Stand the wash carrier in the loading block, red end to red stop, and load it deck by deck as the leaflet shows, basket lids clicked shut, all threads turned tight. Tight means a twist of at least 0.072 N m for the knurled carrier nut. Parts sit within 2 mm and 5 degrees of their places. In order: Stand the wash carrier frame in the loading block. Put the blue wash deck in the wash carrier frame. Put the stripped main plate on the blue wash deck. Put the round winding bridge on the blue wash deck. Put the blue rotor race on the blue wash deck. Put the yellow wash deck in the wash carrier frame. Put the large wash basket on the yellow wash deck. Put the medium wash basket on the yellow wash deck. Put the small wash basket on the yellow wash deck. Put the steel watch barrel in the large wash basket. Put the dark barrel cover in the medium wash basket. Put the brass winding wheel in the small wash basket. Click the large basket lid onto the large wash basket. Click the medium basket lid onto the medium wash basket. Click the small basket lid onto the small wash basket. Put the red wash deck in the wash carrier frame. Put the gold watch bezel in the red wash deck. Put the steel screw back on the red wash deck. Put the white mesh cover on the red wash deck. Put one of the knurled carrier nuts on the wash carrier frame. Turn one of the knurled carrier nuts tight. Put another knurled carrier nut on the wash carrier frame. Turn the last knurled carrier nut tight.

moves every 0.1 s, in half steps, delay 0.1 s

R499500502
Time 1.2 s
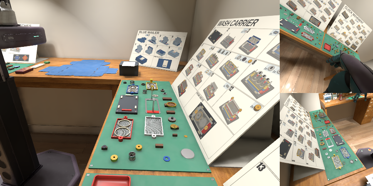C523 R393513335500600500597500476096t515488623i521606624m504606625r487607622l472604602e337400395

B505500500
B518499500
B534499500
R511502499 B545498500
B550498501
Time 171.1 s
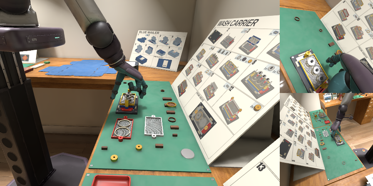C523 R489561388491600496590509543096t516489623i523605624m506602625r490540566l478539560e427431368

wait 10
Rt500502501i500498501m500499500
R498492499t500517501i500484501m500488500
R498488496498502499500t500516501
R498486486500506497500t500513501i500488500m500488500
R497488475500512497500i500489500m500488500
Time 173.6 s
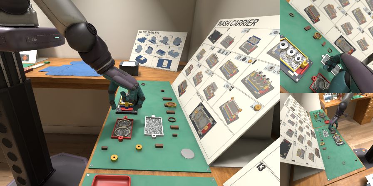C523 R488561365498600499600502509051t515512624i524578625m506580625r490540566l479539559e410438352

R495528458501518496500t500505500i500498500m500498500r500500499l500500499
R498528470501514496500t500501500i500502500m500501500r500500501l500500501
R498526483l500500501
R498522493l500500501
hold
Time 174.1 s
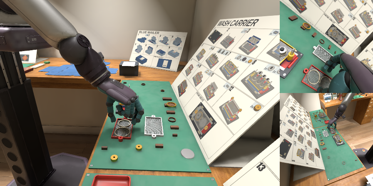C523 R488567356500600500600500496048t515515625i523578625m506578625r490540566l479539560e402450343

hold
hold
hold
R497504503
R497510503500500503500
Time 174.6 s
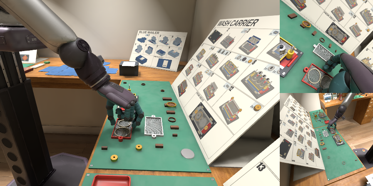C523 R488569355501600500600499495049t515515625i523579625m506579625r490540567l479539560e401452342

R499514502
R499514502
hold
R497504503
hold
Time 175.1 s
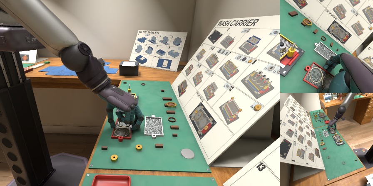C523 R488571356500600500600500495049t515514625i523579625m506579625r490540567l479539560e402453342

Rt500502500m500499500
Rt500507499i500497500m500496499r500500498l500500499
Rt500508499i500496500r500500497l500500497
hold
Rt501507500m500496500r500500497l501500497
R499496502i500497500l501501498
R496490502t501505500i500496500m500496500r500501498
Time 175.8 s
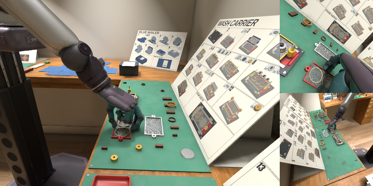C523 R488571356500600500600500495043t515519624i523577625m506577625r490540563l479539557e403453343

R496480502t501506499r500501498l500501499
R497474503t500507499i500497500m500496499l500501499
R499478502t500508499m500495499r500501498l500501498
Rt500509498i500497499m500494498r500501498
Rt501510498r500501498l500500498
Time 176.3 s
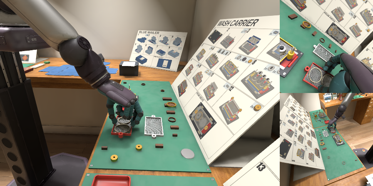C523 R488567356500600500600500495040t515521624i523574626m506577626r490541560l479541554e403449344

Rt501511498i500496499m500493498r499501498l500500498
Rt501512497r499501498
Rr499501498l500501498
R499494502500498500500
R497484503500496500500
R498472509500486500500
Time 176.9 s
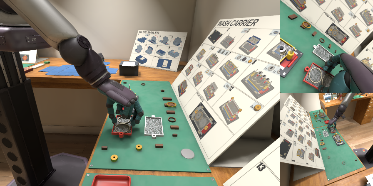C523 R488567356499600500600501496040t514520624i524574625m507577625r489543557l478542551e403449344

R499462517500468500500
R500456526500450500500e568416575
R499456530500436500500e573426579
R498460534500430500500e563446568
R498466534500426500500
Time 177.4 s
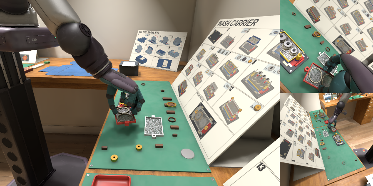C523 R488559360500600500597500526040t514520624i524574625m507577625r489543557l478542551e413435355

R498472534502426501500
R497476533502426501500
R495478535500426503500
R497480536499424502500
R497482536499424502500
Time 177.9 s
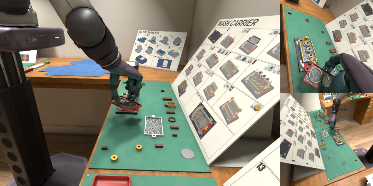C523 R488554367500600500569501573040t514520624i524574625m507577625r489543557l478542551e421432363

R498484534502426501500
R498486534502426501500
R498488534502426501500e542520521
R500488536500426500500e546520526
R500488536500426500500
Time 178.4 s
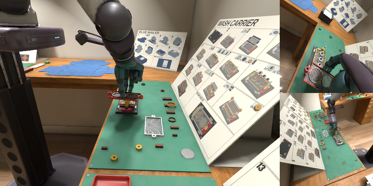C523 R488551374500600499520501598040t514520624i524574625m507577625r489543557l478542551e429434366

R500490536500426503500
R498492534500426503500
R498492534500426503500
R498492534500426500500
R498494534500426500500
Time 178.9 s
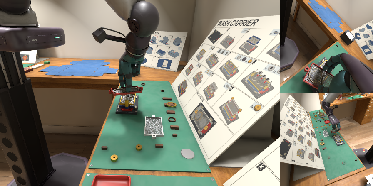C523 R488549382499600499465500594040t514520624i524574625m507577625r489543557l478542551e437438372

R498494534500426500500
R500496536500424503500
R500496536499424502500
R498498534499426502500
R498500534499426502500
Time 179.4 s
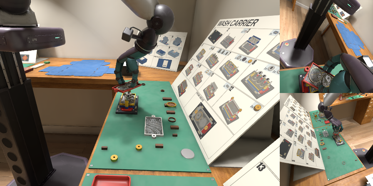C523 R488548389499600499421500561040t514520624i524574625m507577625r489543557l478542551e445441380

R498502534500426503500
R498506534502426501500
R497510529502436501500e518512522
R498518522500452500500e513518506
R497520513500472500500e510520498
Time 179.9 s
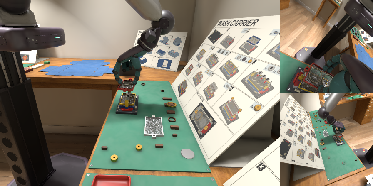C523 R488550396499600499401499513040t514520624i524574625m507577625r489543557l478542551e450441389

Re507514498
hold
hold
hold
R500500497
R501500498499502502500
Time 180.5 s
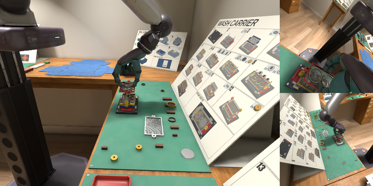C523 R488552397499600499400499505040t514520624i524574625m507577625r489543557l478542551e451444389

R501502498
R501504498
R498506499
R497508497
R496510499
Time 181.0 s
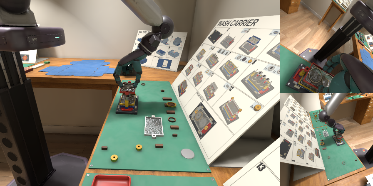C523 R489553397498600499400498506040t514520624i524574625m507577625r489543557l478542551e452445389

R497512500
R497514500
R498518499
R498520499
R498520499
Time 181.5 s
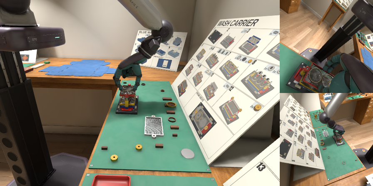C523 R489556397498600499400498506040t514521624i524574625m507577625r489543557l478542551e453447389

R498514499
Rt502512498r500500499
Rt501508499i499498500m499495499r500499501l500499501
Rt501501500i500501500m499498499r501498504l501497503
Rt501496501i500504501m500501500r500498508l501498507
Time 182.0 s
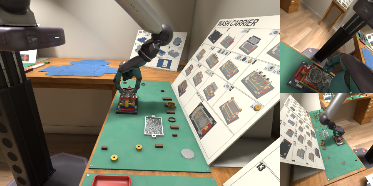C523 R489559397498600499400498506040t514521624i524574625m506577625r490542557l478541552e453449389

Rt501494501i500504500m500501500
Rl500500504
Rt500497500r500500502l500500502
Rr500500502
hold
R497490500t500501500
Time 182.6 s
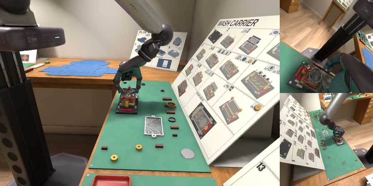C523 R489559397498600499400498506048t515515625i523578625m506578625r490541566l478539559e453449389

R496482499
R496482499
hold
hold
hold
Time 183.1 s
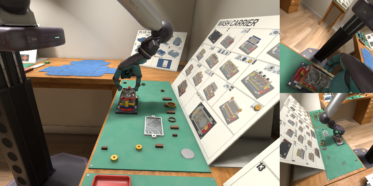C523 R489556397498600499400498506047t515516625i523578625m506578625r490541566l478539559e453447389

hold
Rt500497500i500504501m500496498
Rt500488501i497513502m499480487
Rt500479500i495518501m499471472
Rt500476498i494522497m500472458
Rt500482497i494515496m501485463
Ri496509497
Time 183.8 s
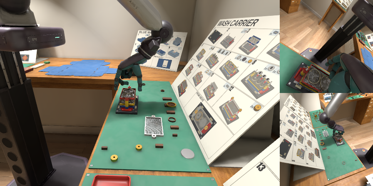C523 R489556397498600499400498506060t515497625i519597626m505549598r490541566l478539559e453447389

hold
Rt500499500m500500497
hold
hold
hold
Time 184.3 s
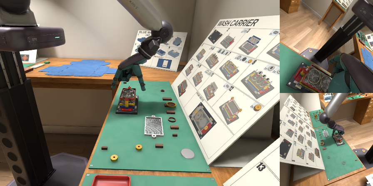C523 R489556397498600499400498506072t515487623i515606623m506544575r490541566l478539559e453447389

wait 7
R506488499498506499500t500507501i500487502
R513480500498516499500t500512501i500481497
R532480498500536497500t500513501i500483496
R551488497501554498500t500511498i500486485
R564498497501568498500t500511492i501488486
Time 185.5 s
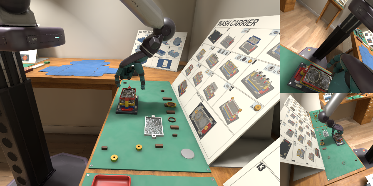C523 R491554397499600498401499514052t515499624i515587622m506544574r490541566l478539559e453447388

R569504497501574498500t501513483i501491489
R569510497500576497500t501510485i501497496
R569512497500576497500t500507492i500500499
R569516497500576497500t499502500i501497499m500500499r500500499
R571518495500576497500t500503498i500499499m500499500r500499500
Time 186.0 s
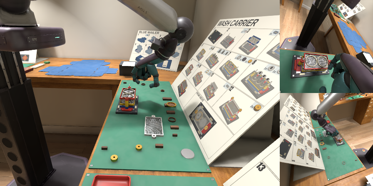C523 R506555396499600499422500562029t516515608i516576608m506544574r490541566l478539559e455459385

R571524495501576496500t500501499i500498500
R571526498501576496500t500504498i500496499m500500498r500500498l501500498
R571532498501576496500t501508497i501493498m500500497r500500497
R571538498503574497500t501501499i500502501m500500501r500500501l500500501
R564548497501570498500m500500502r500500502
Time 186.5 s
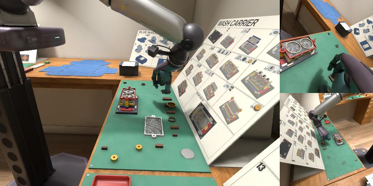C523 R521560395499600499467501594022t516520607i517571606m506544572r490540564l479539558e456470383

R557556497500560497500
R540552498500542497500i500502500
R521544499500524497500
R507526501
hold
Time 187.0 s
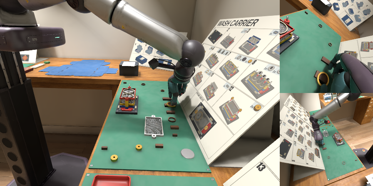C523 R533571395500600500506500600025t517519607i517575608m506543574r490540566l478539560e457481384

hold
R497500500
R497500500
hold
R497502500
R497506500
R496510499
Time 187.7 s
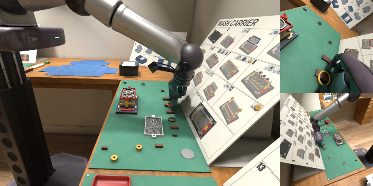C523 R533572395500600500507500600025t517519607i517575608m506543574r490540566l478539560e457483384

R496512499
R496510499
R496506499
hold
hold
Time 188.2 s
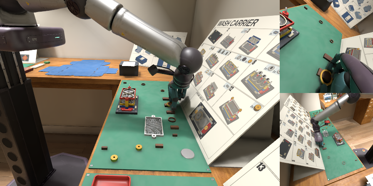C523 R533575395500600500507500600025t517519607i517575608m506543574r490540566l478539560e457485384

Rt500505500i500495500
hold
Ri500495500
Rt499499499i500499499
Rt500501499i501497499m500500498r500500498l501500498
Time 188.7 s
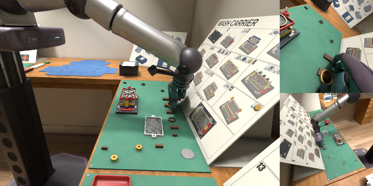C523 R533575394500600500507500600021t517522607i516572608m506543574r490540566l478539560e457485384

Rt500502499i501497498m500500497r500500497
Rt501504499i501496499m500500497l501500497
Ri500496499m500500497r500500497
R497494500t500504499m500500497r500500497l500500498
R497488500m500500497l500500498
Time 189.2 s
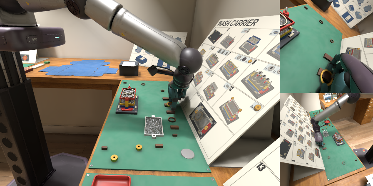C523 R533575394500600500507500600021t517521606i517571607m506544570r490540563l479539557e457485384

R497480500t500504499m500500497r500500497l500501498
R497474500m500500497l501501498
R497476500
R497484500m500501498r500501498l500501498
hold
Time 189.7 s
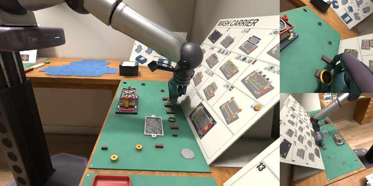C523 R533571395500600500507500600021t517522606i517571607m506544566r490540560l479540554e457481383

hold
hold
R494488501500502500500m500500499r500501499
R488476503500504500500
R468462505500512500500
R444454509500520500500
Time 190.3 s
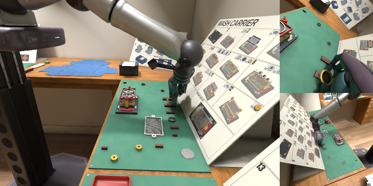C523 R532569395500600500508500600021t517522606i517571607m506545565r490541558l478541552e456478382

R419454512500530500500
R401458515500536500500
R385466518500540500500
R378472521502542501500
R378482521502544501500t501504499i501496499r500501500
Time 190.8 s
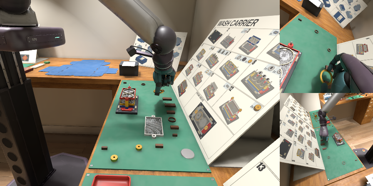C523 R517561397501600499529501596021t517522606i517571607m506545564r490542557l478541552e444452371

R384490520502542501500
R395498519502538501500
R412506514500532500500
R440514511500522500500
R464520507500512500500
